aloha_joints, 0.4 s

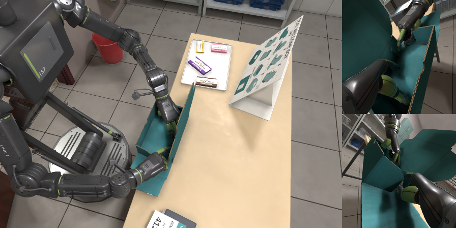R joints 27 30 -31 75 98 -42 -74, 557 -125 799, 32 41 -85, 42 74 52, 0, tips 33 78 95, 29 110 121, 5 41 64, -10 38 59, -22 38 55. L joints 43 23 -54 89 43 -62 6, 524 37 816, 1 -1 -100, -73 68 -1, 92, tips 15 6 125, 24 -99 126, 6 -103 124, -10 -41 62, -22 -40 56. Torso joints 428. Base. Camera 706 -499 1759, -16 53 -83, 96 29 0
[0.752, 0.404, -0.945, 1.558, 0.751, -1.079, 0.113, 0.96, 0.015, 0.006, 0.125, 0.024, -0.099, 0.126, 0.006, -0.103, 0.124, -0.010, -0.041, 0.062, -0.022, -0.040, 0.056, 0.464, 0.517, -0.539, 1.304, 1.717, -0.736, -1.285, 0.00, 0.033, 0.078, 0.095, 0.029, 0.110, 0.121, 0.005, 0.041, 0.064, -0.010, 0.038, 0.059, -0.022, 0.038, 0.055, 0.428, 0.000, 0.000, 0.000]

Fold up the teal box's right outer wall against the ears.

[0.753, 0.395, -0.957, 1.527, 0.761, -1.094, 0.105, 0.80, 0.015, 0.002, 0.126, 0.024, -0.098, 0.126, 0.006, -0.100, 0.125, -0.010, -0.042, 0.060, -0.021, -0.040, 0.055, 0.514, 0.608, -0.555, 1.299, 1.754, -0.924, -1.251, 0.00, 0.033, 0.078, 0.095, 0.029, 0.110, 0.122, 0.005, 0.040, 0.064, -0.010, 0.037, 0.058, -0.021, 0.037, 0.055, 0.428, 0.000, 0.000, 0.000]
